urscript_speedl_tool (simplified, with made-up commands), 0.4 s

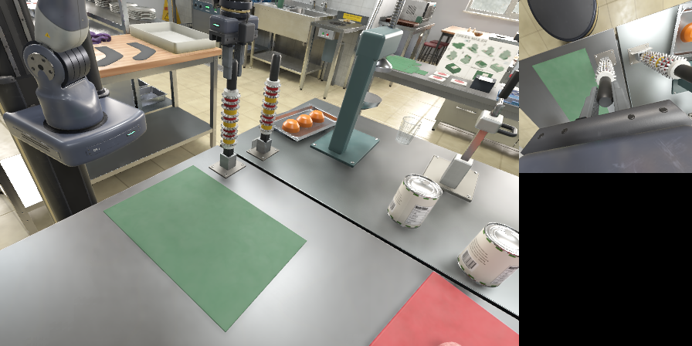R -40 226 686, 0 100 0, 63 0 78, 24. Base. Camera 512, 7 61 79, 99 -11 0

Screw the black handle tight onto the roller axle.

speedl(in_tool([0.000, 0.000, -0.002, 0.00, 0.00, 1.96]), a=5)
rq_move(207)
set_base([0.000, 0.000, 0.000])
